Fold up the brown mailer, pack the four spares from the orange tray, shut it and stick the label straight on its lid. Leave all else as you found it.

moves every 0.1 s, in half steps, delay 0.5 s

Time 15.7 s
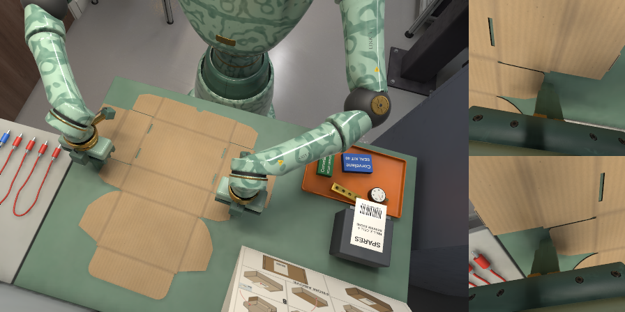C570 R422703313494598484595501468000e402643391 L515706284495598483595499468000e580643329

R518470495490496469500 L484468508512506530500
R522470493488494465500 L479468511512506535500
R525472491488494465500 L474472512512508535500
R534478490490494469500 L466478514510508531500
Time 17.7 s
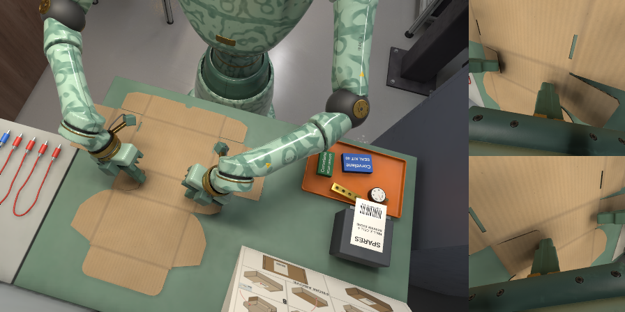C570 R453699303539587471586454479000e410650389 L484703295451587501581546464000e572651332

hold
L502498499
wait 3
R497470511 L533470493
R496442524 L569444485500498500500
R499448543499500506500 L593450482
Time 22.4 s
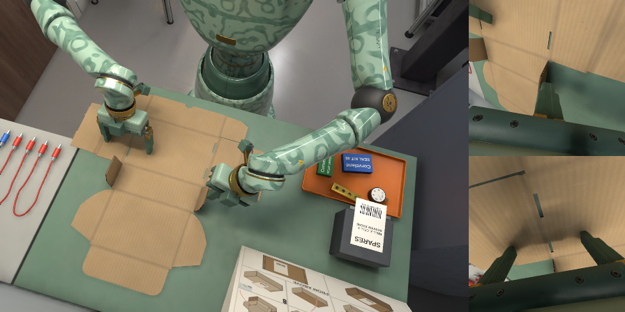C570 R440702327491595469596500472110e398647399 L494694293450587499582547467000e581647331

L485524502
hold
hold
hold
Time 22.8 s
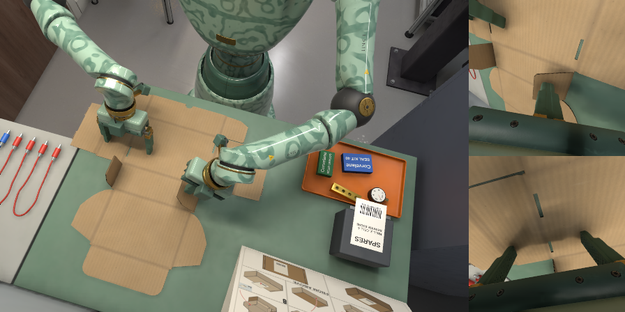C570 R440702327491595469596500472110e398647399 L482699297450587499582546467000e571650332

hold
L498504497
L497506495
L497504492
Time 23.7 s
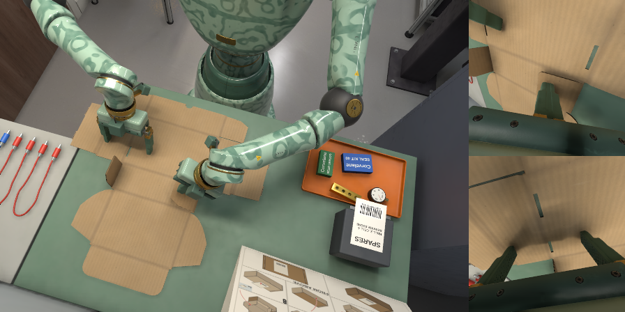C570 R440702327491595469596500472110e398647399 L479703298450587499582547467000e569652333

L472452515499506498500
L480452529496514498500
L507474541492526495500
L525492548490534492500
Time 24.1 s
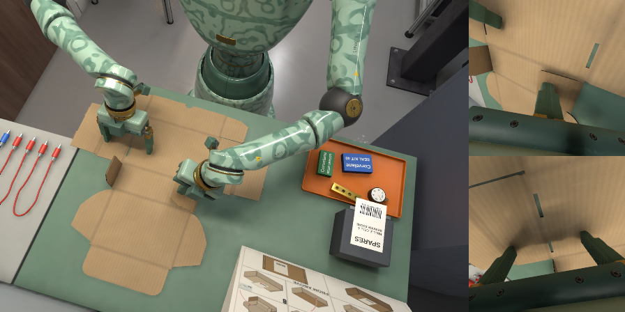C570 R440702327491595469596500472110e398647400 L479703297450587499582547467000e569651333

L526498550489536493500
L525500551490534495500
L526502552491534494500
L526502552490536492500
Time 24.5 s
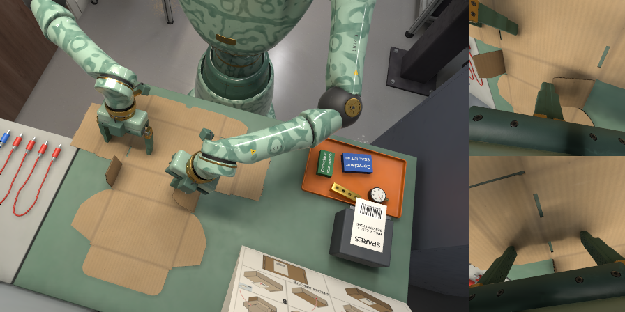C570 R440702327491595469596500472110e398647399 L476695302451587500580544459000e569648331

L526502552490536492500
L521504553490534492500
L517504553489534493500
L506506555489536493500
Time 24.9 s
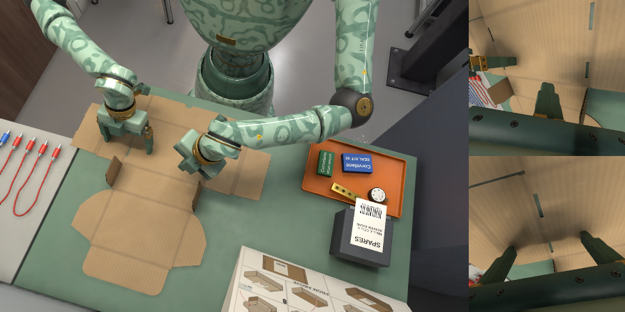C570 R440702327491595469596500472110e398647400 L481693313456590504568537437000e575648331

L496508557490536492500
L487510558490534492500
L483510556491534494500
L482510554491534494500
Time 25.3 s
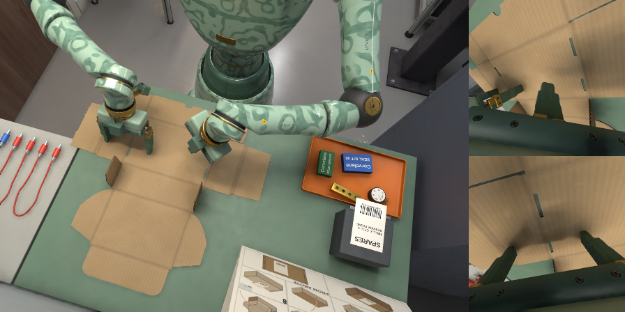C570 R440702327491595469596500472110e398647400 L487693327462592507549526417000e578648331

L483510551489534493500
L481508552489534493500
L480508555490534495500
L481510557491534494500
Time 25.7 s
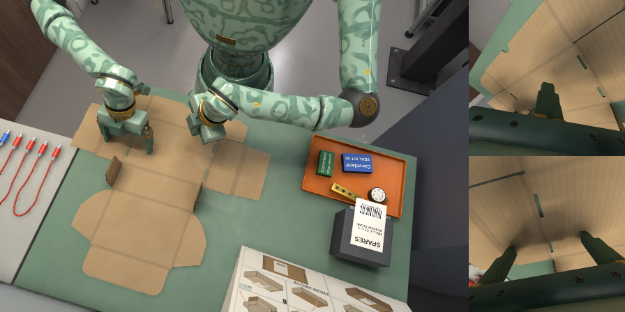C570 R440702327491595469596500472110e398647399 L486695338468594509529518406000e574648331

L482510554490534492500
L481510552489534493500
L481512552490534495500
L483526548492524495500
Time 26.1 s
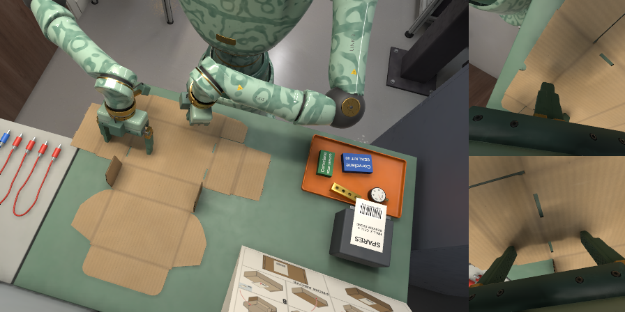C570 R440702327491595469596500472110e398647399 L482696350475596508505510401000e565649331

L487542539496512498500
L491540523
L495526508
L499516498
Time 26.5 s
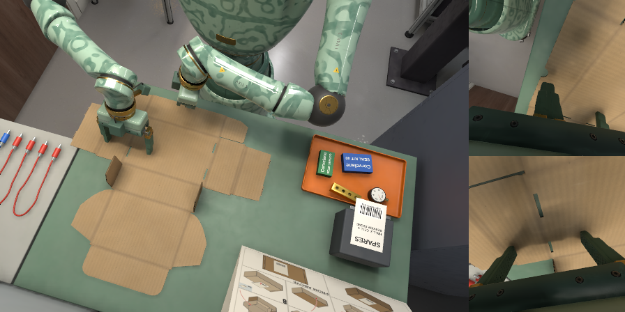C570 R440702327491595469596500472110e398647399 L478698362481598506480502402000e554649333

L501514497
L499512498
hold
hold
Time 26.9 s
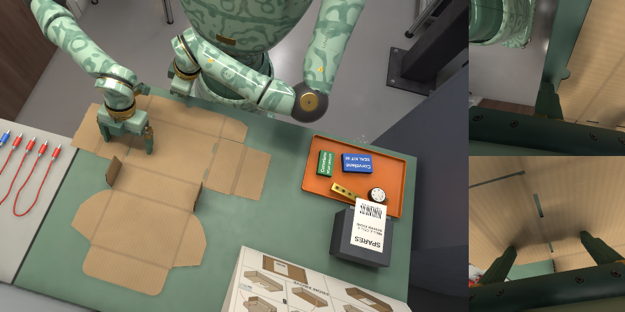C570 R440702327491595469596500472110e398647399 L476705369483598505471500404000e550653336

L497510488
L494506480
L491502470
L491500470
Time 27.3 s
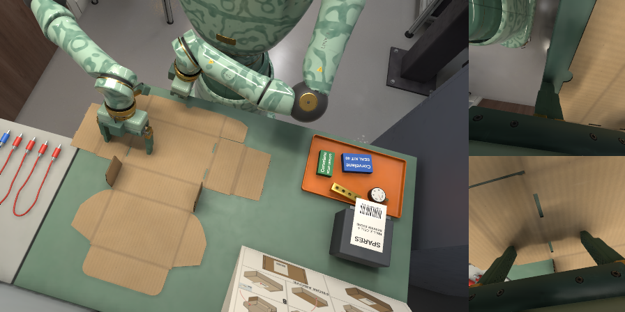C570 R440702327491595469596500472110e398647400 L476706369483598504471499404000e550653336

L494500483
hold
hold
L497494488497498502500
L497490488495498503500
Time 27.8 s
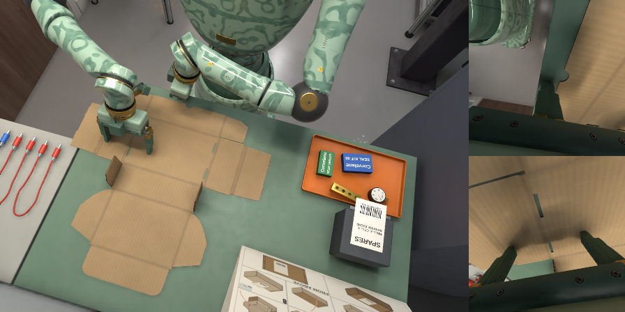C570 R440702327491595469596500472110e398647400 L475706366483598505471500404000e551653336

L497484488492500503500
L497480488490500504500
R501534502 L495474484487498506500e498490494
L494468480484498508500
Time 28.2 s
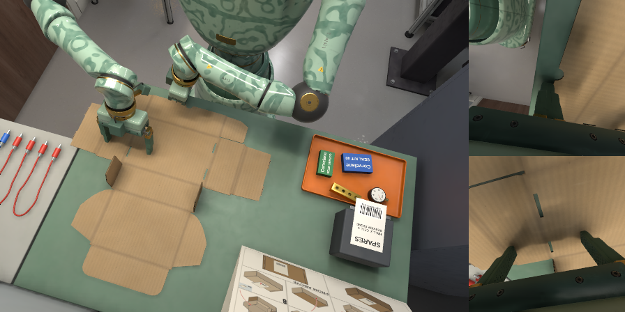C570 R440702327491595469596500472110e398647400 L475705366483598505471500404000e551652336

L492464476482500509500
L492468476484500508500
L498486494492500503500
L503510512503500498500
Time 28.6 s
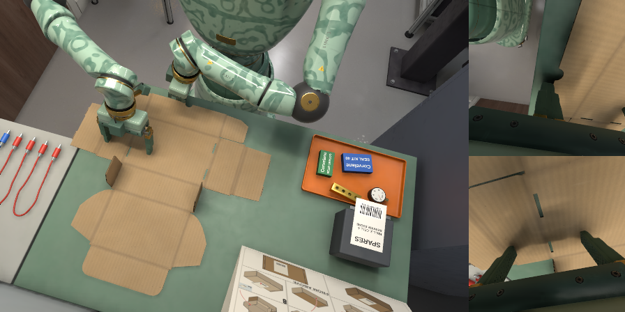C570 R440702327490595469596500471110e398647399 L475702365481598501471496404000e550650335

L506542520515500493500
L503558512516500492500
L499540498511500495500
L495510484503500501500
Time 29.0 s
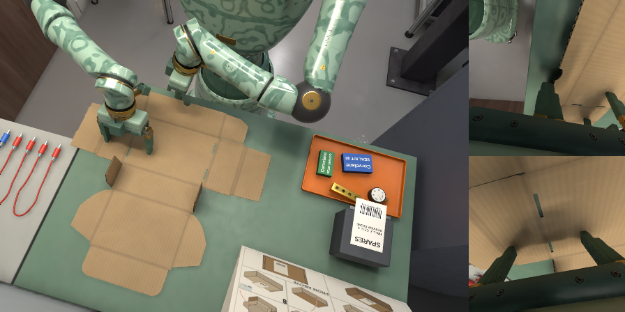C570 R440702327490595469596500471110e398647399 L474696363476597491472484405000e550647333

L493480478492500505500
L492462472481500507500
L489456464478500509500
L488458455479496511500
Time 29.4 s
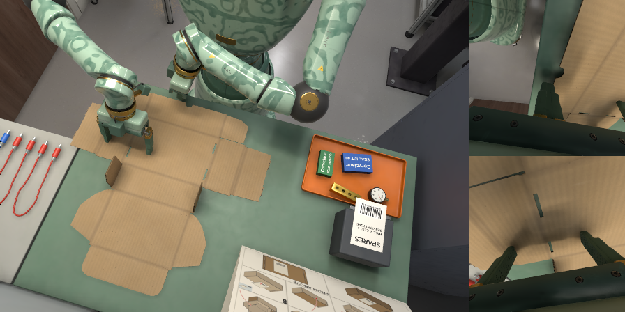C570 R440702327490595469596500471110e398647399 L475704366481598499472494404000e550652336

L488466444484486512500
L492478434491476513500e522496493
L510494425496470512500
L526504422500466514500
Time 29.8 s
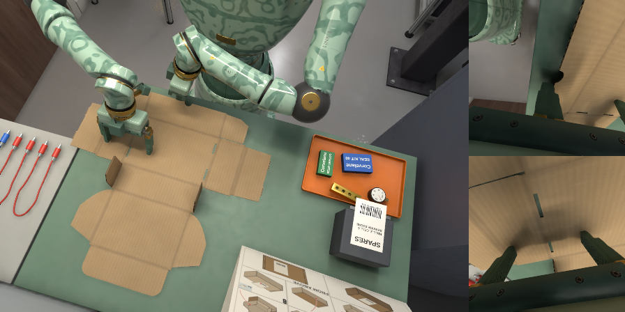C570 R440702327490595469596500471110e398647399 L474699363478597492471486405000e550648333

L534506427501468513500
L533506432502470511500
L527504441503474508500
L521502451503480505500
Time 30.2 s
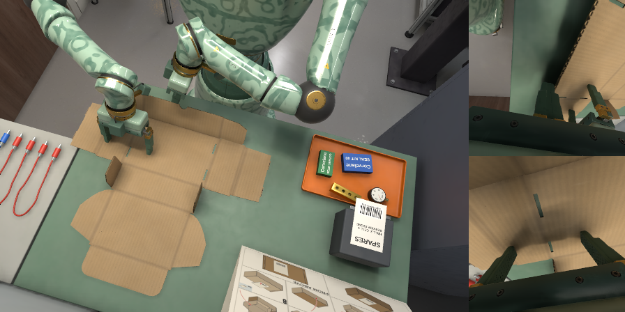C570 R440702327490595469596500471110e398646399 L472692353471594481484476404000e554647331

L511500469502488503500
hold
L501500490
hold
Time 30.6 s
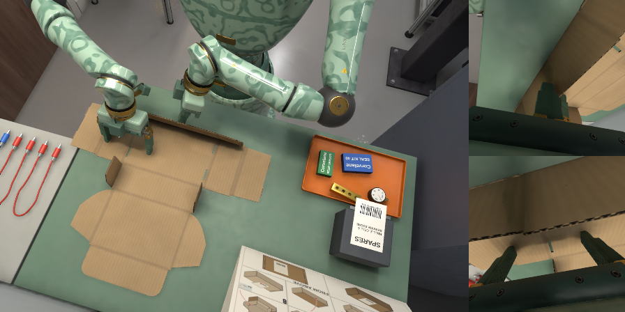C570 R440702327490595469596500471110e398646399 L479694340467591476507477403000e566648331

hold
L499504491500496500500
L497506488
L496508486503496501500
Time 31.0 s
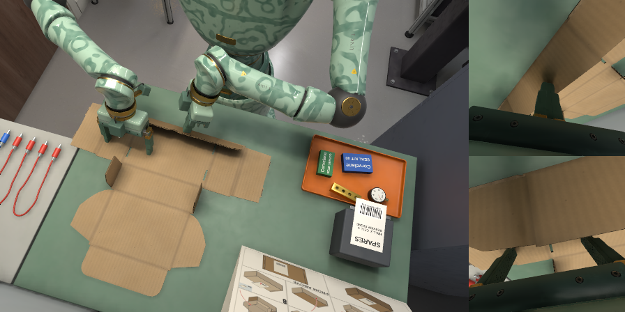C570 R440702327490595469596500471110e398646399 L481693336467591476514479403000e569648331

L496510486503496501500
L496510486501496502500
L496510486501496502500
L497510488501494502500
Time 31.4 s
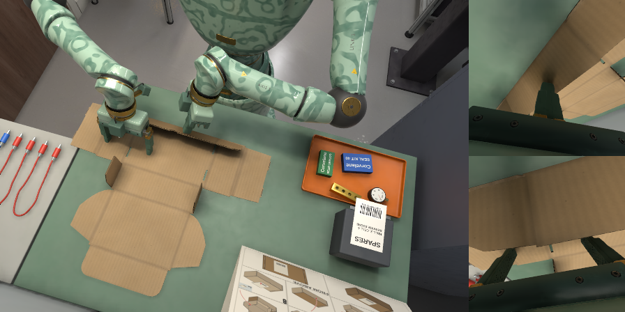C570 R440702327490595469596500471110e398646399 L481694335467591475515479403000e569648331

L497510488503492501500
L496512486503492501500
L496514486503492501500
L498516485503492501500
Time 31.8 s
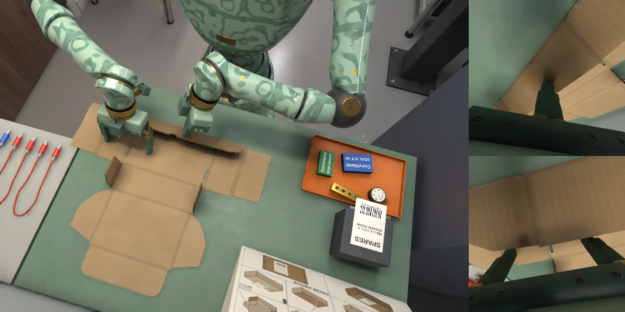C570 R440702327490595469596500471110e398646399 L480695333466591476517481403000e569649331

L498518485503490501500
L497520483503490501500
L497520483503490501500
L497522483504490502500
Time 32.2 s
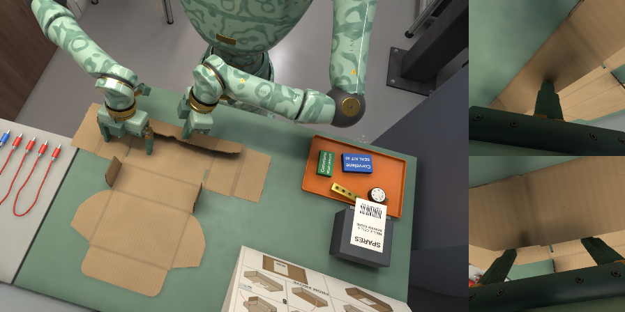C570 R440702327490594469596500471110e398647399 L480696332466591476522483404000e569650332

L497524483504490502500
L497526483503492501500
L497504495500500500500
hold
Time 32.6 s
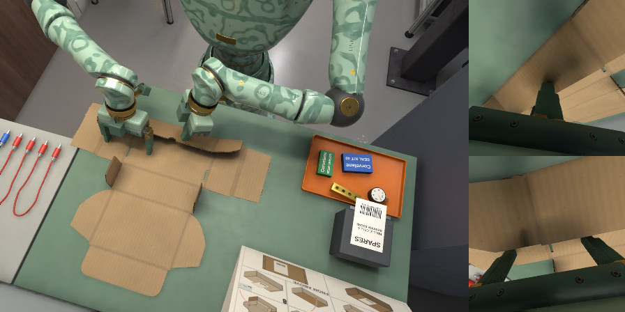C570 R440702327490594468596500471110e398647399 L480698331467591476528485405000e569650332

hold
hold
hold
hold
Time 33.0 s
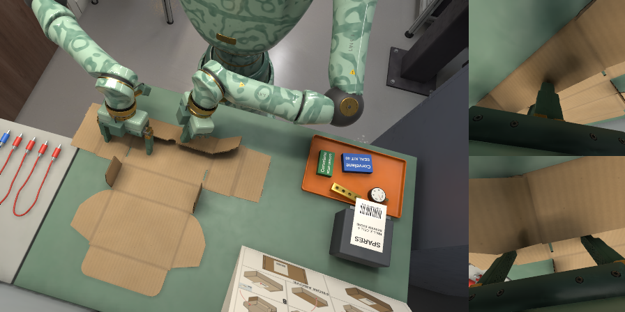C570 R440702327490594468596500471110e398647399 L480698331466591476531487406000e569651332

hold
L497508492
L496512490499502498500
L496518490501500497500
L495520489501498497500
L495522489502494499500
L495524489503494501500
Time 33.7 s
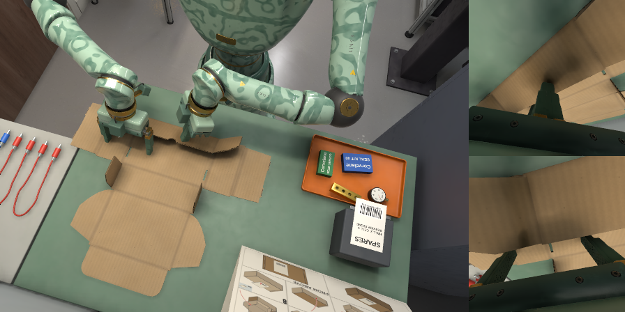C570 R440702327490594469596500471110e398647399 L480698331466591476531487406000e569651332

L495526489503494501500
L495526489
L496528490503496501500
L496528490
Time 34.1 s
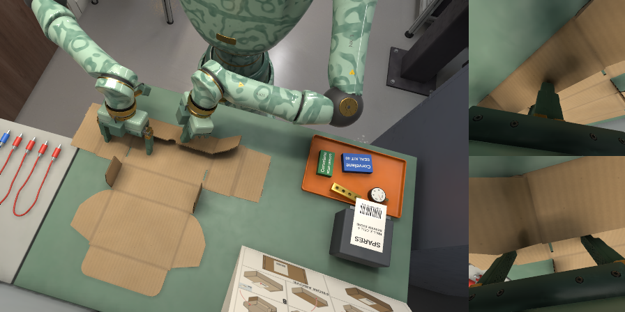C570 R440702327490594468596500471110e398647399 L479699331467591476533487406000e568651333

L497528492
L497524495502498499500
L497524495
hold
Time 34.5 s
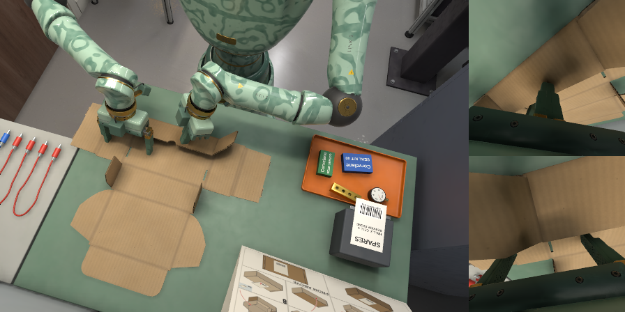C570 R440702327490594468596500471110e398647399 L479700330467591475535488407000e569652333

hold
hold
hold
hold
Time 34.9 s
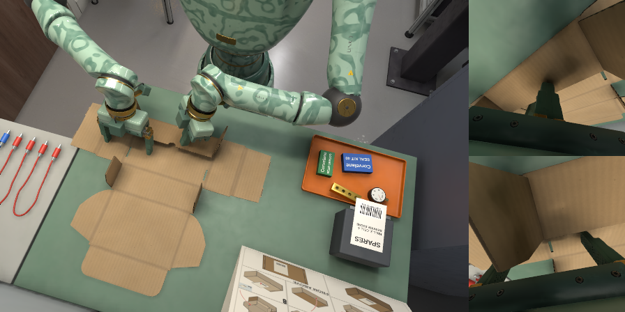C570 R440702327490594468596500471110e398647399 L479701329467591475536488407000e569653334

hold
hold
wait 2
L497516495504498500500
L496492490508486497500
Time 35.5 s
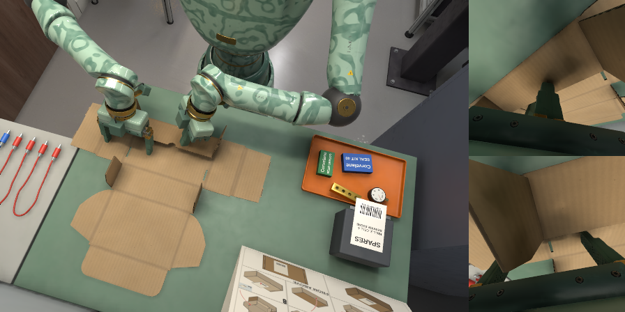C570 R440702327490594468596500471110e398647399 L479701329467591475536488407000e568653334

L496462486511472495500
L494440480511466495500
L497434476513464494500
L504444462513464494500
L509458447513466494530
L514478437514466496500
L518492432514466496500
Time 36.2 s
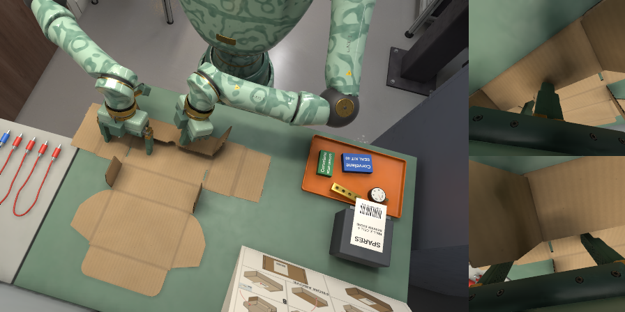C570 R440702327490595469596500471110e398647399 L479695328472593476548492412000e564648331

L521502428511466495500
L520502426511466495500
L521504428511466495500
L521504428513464494500
